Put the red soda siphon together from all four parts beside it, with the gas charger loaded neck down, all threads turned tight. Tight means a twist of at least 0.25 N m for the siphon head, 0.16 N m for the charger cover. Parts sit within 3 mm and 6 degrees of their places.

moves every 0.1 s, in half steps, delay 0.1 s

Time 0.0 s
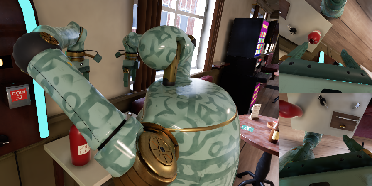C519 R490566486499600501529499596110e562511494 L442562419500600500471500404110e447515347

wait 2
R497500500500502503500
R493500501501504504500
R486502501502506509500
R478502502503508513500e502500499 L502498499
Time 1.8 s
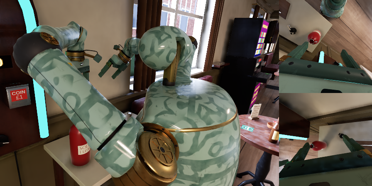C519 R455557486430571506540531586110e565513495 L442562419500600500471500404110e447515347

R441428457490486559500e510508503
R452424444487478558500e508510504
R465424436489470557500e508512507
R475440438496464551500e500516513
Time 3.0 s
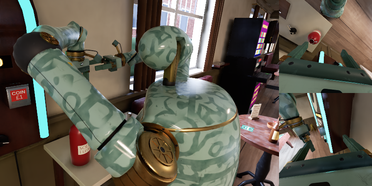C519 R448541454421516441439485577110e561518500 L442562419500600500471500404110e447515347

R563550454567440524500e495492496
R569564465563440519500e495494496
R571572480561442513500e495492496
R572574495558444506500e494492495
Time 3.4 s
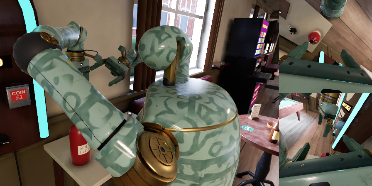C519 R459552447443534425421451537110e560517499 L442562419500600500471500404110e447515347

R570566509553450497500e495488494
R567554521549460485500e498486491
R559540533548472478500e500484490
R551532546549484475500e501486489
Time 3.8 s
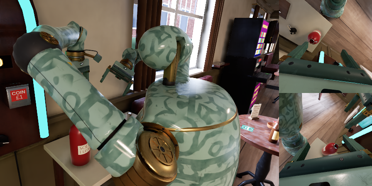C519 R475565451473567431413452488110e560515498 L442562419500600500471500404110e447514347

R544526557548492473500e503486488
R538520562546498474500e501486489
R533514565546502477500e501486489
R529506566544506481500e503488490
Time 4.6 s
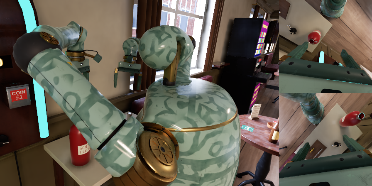C519 R487570475495597478404489475110e562512495 L442562419500600500471500404110e447515347

R512486541527512492500e499492493
R510488535522512496500e501494494
R506490528518508497500e501494494
R505492519513506497500e499496496
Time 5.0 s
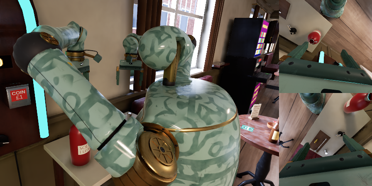C519 R490567484499600497402498483110e562511494 L442562419500600500471500404110e447515347

R504494512509504498500e499498498
hold
hold
hold
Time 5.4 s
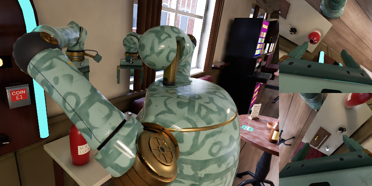C519 R490566486499600501401500484110e562511493 L442562419500600500471500404110e447514347

hold
hold
B498496498
B494489495
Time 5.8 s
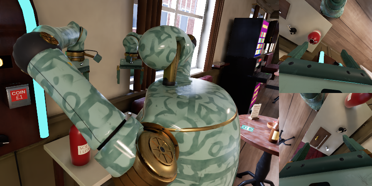C519 R490566486500600501401500484110e562511493 L442562419500600500471500404110e447515347

B490482492
R506500505 B486476490
B483471487
B481468486
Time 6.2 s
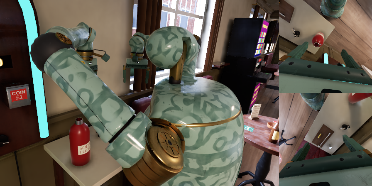C519 R499566493500600501401500487110e570510498 L450562428500600500469500405110e452515354

B481466485
B481466485
B482468486
B484472488
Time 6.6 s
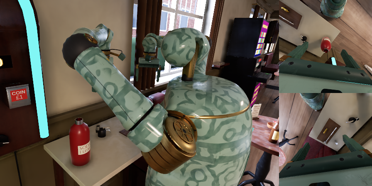C519 R517567506499600501400500491110e587510507 L464562442500600500465500406110e463515368

B487477490
B490483492
B494490496
hold
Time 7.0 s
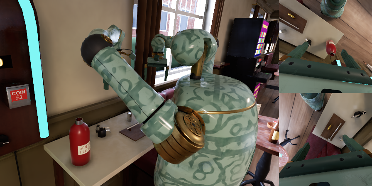C519 R528566513499600501400499494110e599511513 L473562451500600500462500407110e471515378

hold
hold
hold
hold
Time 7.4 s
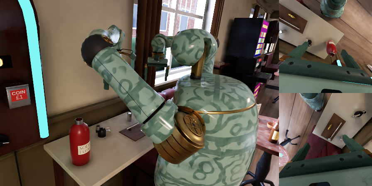C519 R527566513500600501400500494110e600511514 L473562451500600500462500407110e472515379

hold
hold
hold
hold
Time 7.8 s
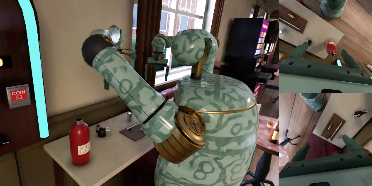C519 R527566513500600501400500494110e600511514 L473562451500600500462500407110e472515379

hold
R501506507497492502460 L491504492506492501500
R499516518494480505460 L480510480514484499500
R496530531490466510461 L463516468523472497500
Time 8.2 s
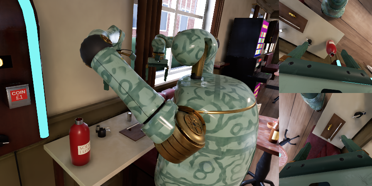C519 R528568515498600498401498487071e601513516 L471563449500600504467504406110e469516375

R495542542489452516500 L450522458532460493500
R493556556487438523500 L434532445543448487500
R493568563486426528500 L427544438551440481500
R493580566487416535500 L425558436555434473500
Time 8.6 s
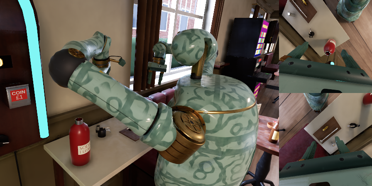C519 R526579526486598485416480449062e605528523 L459570439501594534503534406110e456528349

R492590565490412543500 L431572440559432465500
R493596559494412548500 L441586450560436456500
R493600553498414552500 L449598456559442449500
R494604548501418557500 L459606463557450446500
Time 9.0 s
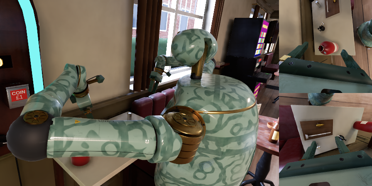C519 R525599539470589465472457414062e607544529 L446587428502571570554558440110e455557318

R496604546505422562500 L467608470554456443500
R496600544509428564500 L472604474553464441500
R496594541511436563500 L472598476550472444500
R497590538512442561500 L470598475547478443500
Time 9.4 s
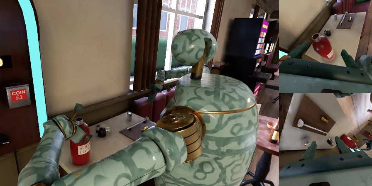C519 R524619548456574449538464415062e601557533 L440609422503539592588543479110e466581304

R495582536513450559500 L470592475546482442500
R496574531512458554500 L473584475544486446500
R497564525511466547500 L477572477540492454500
R499552518509476534500 L484552489531496465500
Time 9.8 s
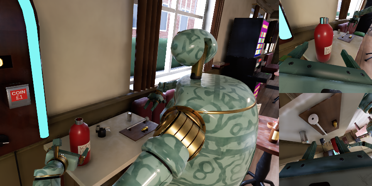C519 R523635555448560439571492430062e591574535 L435627416502510600599510497110e478605307

R499540511506488518500 L492530509520498480500
R500526503503494508500 L498512517510500490500
R500512500 L500502513
R500502500
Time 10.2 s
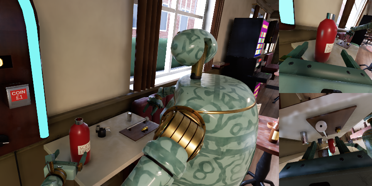C519 R523641556447557437576500435062e586580534 L434631418502500600600500498110e479611312

hold
hold
hold
hold
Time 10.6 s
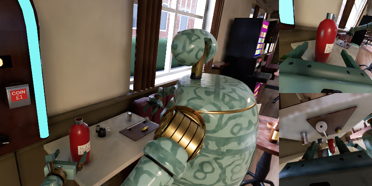C519 R523641557447557437576500435062e586580534 L434631418502500600600500498110e479611312

hold
R502498499
hold
hold
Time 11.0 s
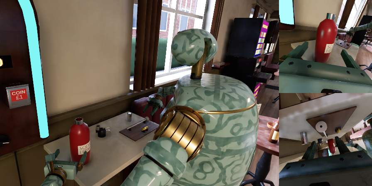C519 R523641556447557438576500435062e586580534 L434631418502500600600500498110e479611312

hold
R501518504500502500500 L501500517e493500511
R502538509502504499500 L501502540500498500500e487506525
R501554507 L501502560
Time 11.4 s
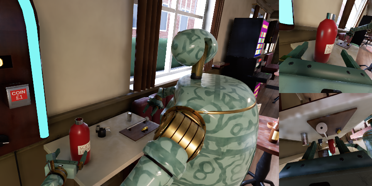C519 R523645557446557438575500434062e584583534 L434631422502500600600500498110e478611315

R501556504 L503502569
R500546500 L503500576
R500532500 L502500577
R500518500 L502500572
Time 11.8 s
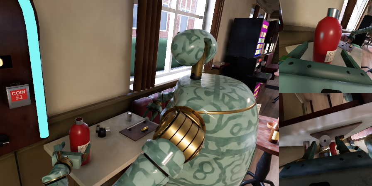C519 R523654558446558439575500434062e579588533 L434632435502500600600500498110e476613323

L503500559
L502500542
L502498529
L501498514
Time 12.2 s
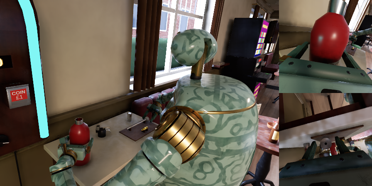C519 R523655558446558439575500434062e577590532 L434632447502500600600500498110e473615333

hold
hold
R502498499500500500468 L502500499500500500476
hold
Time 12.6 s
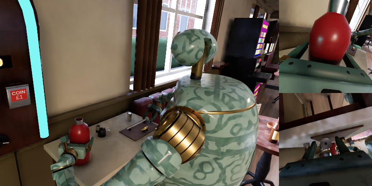C519 R523655558446558439575500434057e577590532 L434632448502500600600500498096e473615335

hold
hold
R500498500500500500493
hold
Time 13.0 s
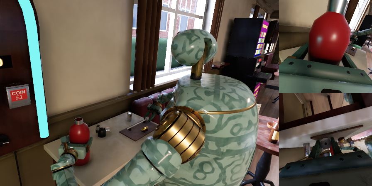C519 R524655558446558439575500434034e577590532 L434632448502500600600500498095e473615335

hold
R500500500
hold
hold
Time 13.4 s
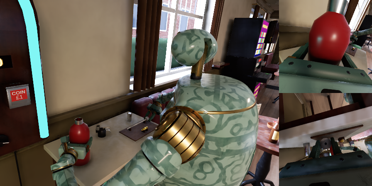C519 R523655558446558439575500434034e577590532 L434632448502500600600500498095e473615335

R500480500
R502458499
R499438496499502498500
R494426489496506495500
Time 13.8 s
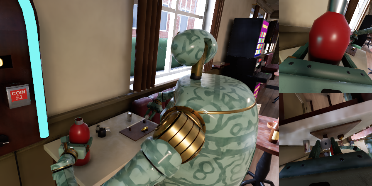C519 R523648558446558439575499433035e583584534 L434632448502500600600500498095e473615335

R482420473489514486500
R468416459482522476490
R456414443476528466500
R449410434474534460493
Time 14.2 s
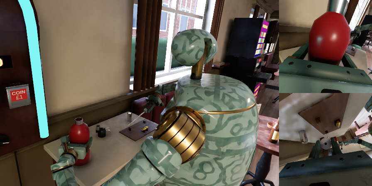C519 R517631550447560440563480425034e592571535 L434632448502500600600500498095e473615335

R448408429473536458500
R445406429473538458500
R445406429474538460500
R443406430474540460500
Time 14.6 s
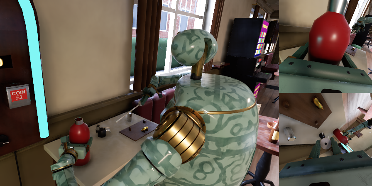C519 R506613535450565442531451419034e596563535 L434632448502500600600500498095e473615335

R443406430474540460500
R442406429474542460500
R445406429474542460500
R446408430475542461500
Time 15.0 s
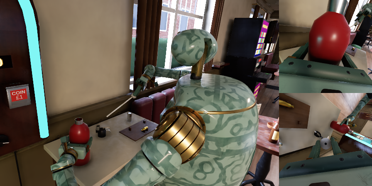C519 R495596522452568444495434425034e592565536 L434632448502500600600500498095e473615335

R445410429475542461500e422514510
R442410426477544460500
R441414424477544460500
R438420419477546460500
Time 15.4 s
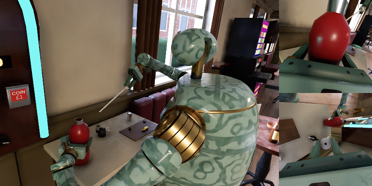C519 R482575505456572446450431448034e571568537 L434632448502500600600500498095e473615335

R435430416478546462500
R431434411479546463500
R429442408477546464500
R429448406477548464500
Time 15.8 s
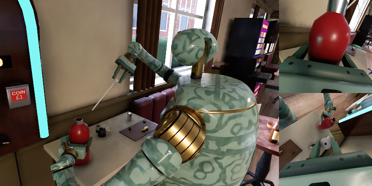C519 R468562487459575448420443480034e546563533 L434632448502500600600500498095e473615335

R431452407480548465500
R428450407480548465500
R428452407481548466500
R428454407481548466500
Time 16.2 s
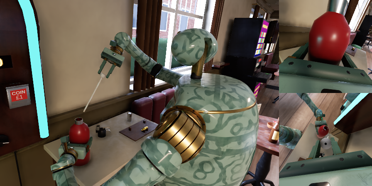C519 R453552467463579451407466516034e524553520 L434632448502500600600500498095e473615335

R428454407481548469500
R430456410482548471500
R439460421485544474500
R447468435487536477500
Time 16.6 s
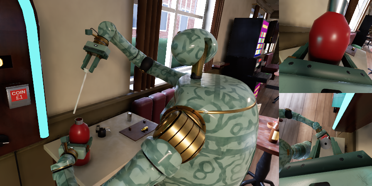C519 R440544451465581453411488545034e512544505 L434632448502500600600500498095e473615335

R465488459492524486500
R480508478495514494500
R492512496496506498500
hold
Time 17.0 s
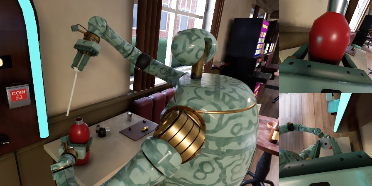C519 R434542443466582454419499559034e506539492 L434632448502500600600500498095e473615335

R500500500
hold
hold
hold
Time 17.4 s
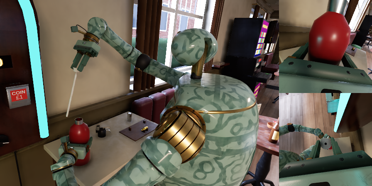C519 R434542443466582454419500559034e506539492 L434632448502500600600500498095e473615335

R496516501501500502500
R493532501501500504500
R493544501
R497550500
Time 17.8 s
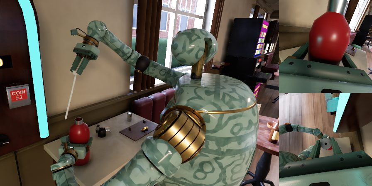C519 R432548443465581454419498559034e506543494 L434632448502500600600500498095e473615335

R502558499
R502566499
R501582502
R502596499e502576516
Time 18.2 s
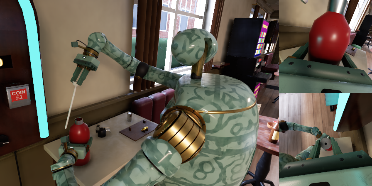C519 R432563443464582454419498559034e506554498 L434632448502500600600500498095e473615335

R502602499
R502606499
R500602500497498500500
R501594502
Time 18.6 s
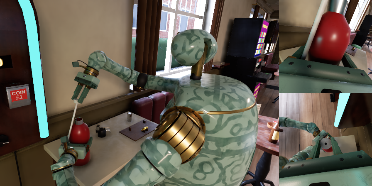C519 R432584443465581454419498558034e508570501 L434632448501500600600500499095e473615335

R501574502500500500504
R503562500
R498540501
hold
